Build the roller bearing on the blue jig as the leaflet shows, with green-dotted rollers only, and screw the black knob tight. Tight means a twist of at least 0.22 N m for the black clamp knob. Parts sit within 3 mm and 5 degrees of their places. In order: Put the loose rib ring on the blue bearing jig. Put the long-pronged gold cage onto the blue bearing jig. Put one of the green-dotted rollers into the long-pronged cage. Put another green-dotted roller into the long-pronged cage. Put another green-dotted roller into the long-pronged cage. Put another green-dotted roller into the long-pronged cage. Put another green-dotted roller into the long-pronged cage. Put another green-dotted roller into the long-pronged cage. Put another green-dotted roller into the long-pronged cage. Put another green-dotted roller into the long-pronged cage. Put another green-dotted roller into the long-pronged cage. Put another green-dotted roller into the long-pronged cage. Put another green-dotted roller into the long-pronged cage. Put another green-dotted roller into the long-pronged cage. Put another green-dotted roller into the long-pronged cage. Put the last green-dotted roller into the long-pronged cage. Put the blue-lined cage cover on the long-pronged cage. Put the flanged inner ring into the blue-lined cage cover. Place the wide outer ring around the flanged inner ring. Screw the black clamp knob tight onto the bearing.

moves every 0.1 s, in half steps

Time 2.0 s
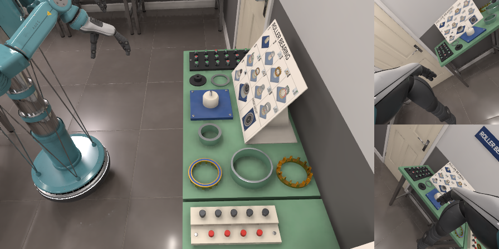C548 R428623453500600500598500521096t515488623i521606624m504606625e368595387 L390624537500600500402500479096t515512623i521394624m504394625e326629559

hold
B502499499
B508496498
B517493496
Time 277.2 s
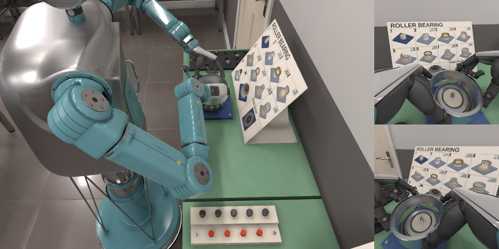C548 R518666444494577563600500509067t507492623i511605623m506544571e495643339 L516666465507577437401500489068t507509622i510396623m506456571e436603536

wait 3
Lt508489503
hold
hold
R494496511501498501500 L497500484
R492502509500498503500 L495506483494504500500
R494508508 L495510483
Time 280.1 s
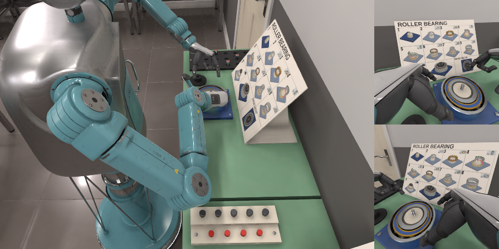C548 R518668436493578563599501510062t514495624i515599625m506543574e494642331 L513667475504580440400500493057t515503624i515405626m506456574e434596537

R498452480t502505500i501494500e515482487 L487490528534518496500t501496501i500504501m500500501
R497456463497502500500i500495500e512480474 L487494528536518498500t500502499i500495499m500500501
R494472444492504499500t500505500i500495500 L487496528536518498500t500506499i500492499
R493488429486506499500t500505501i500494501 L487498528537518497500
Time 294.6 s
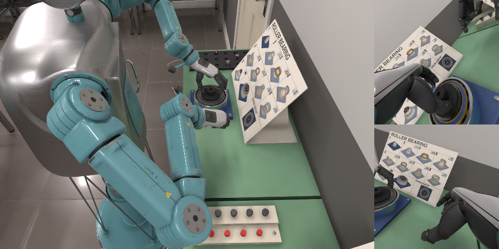C548 R514660398500591542600499500050t515503624i515591625m506544574e492631306 L518669453520598493408521533059t520489624i521416625m504415625e460598528

Lt495506500
hold
Lt495505500
Lt496505500
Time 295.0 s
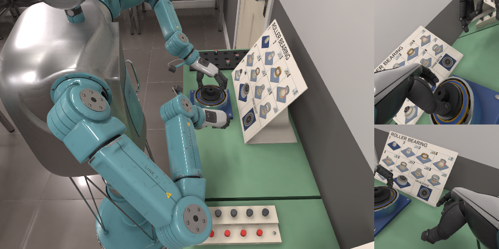C548 R514660398500591542600499500050t515503624i515591625m506544574e492631306 L518669453520598493408521533060t517490624i521416625m504415625e460598528

hold
Lt497505500
hold
L509506513
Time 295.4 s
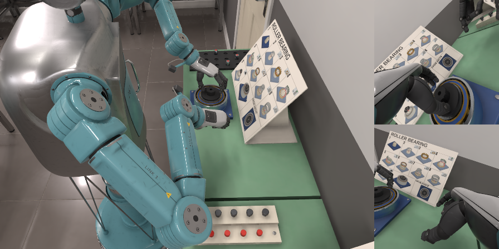C548 R514660398500591542600499500050t515503624i515591625m506544574e492631306 L518669453519598493408521533060t514491625i521416625m504415625e460598528

L525508531
L543508534
L554508522t499502499
L557508498t500499499
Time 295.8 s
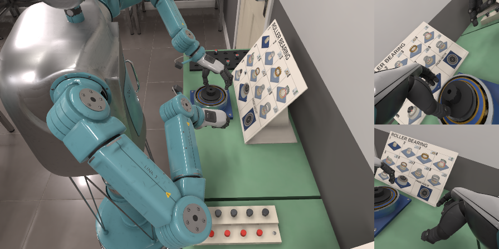C548 R514660399501591542600499500050t515503624i515591625m506544574e492631306 L525669458519598493408520533067t513497624i521416625m504415625e460596528

L551508476t501497500e544502472
L537508457t504495501e547508466
L518506444t506495501e542514466
L494506442t509496501e530520474
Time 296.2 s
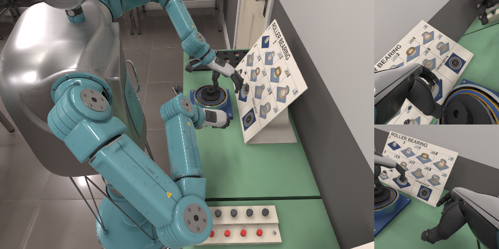C548 R514660399500591542600499500050t515503624i515591625m506544574e492631306 L533669451519598494408520534061t509491624i521416625m504415625e469596521

L473506449t509499501e518522481
L457506463t507501500e503522495
L446506481t506503500e488522505
L443506502e475516517
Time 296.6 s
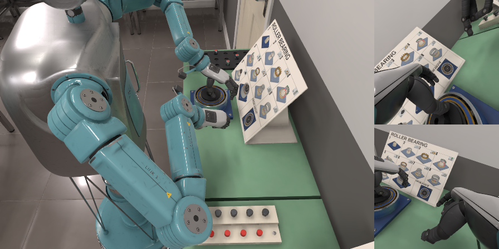C548 R514660398500591542600499500050t515503624i515591625m506544574e492631306 L525669444520598494408521534058t515488624i521416625m504415625e471599520

L449506521t504503500e463508527
L462506539t503504500e455500534
L480506553e451492535
L504506555t500506500
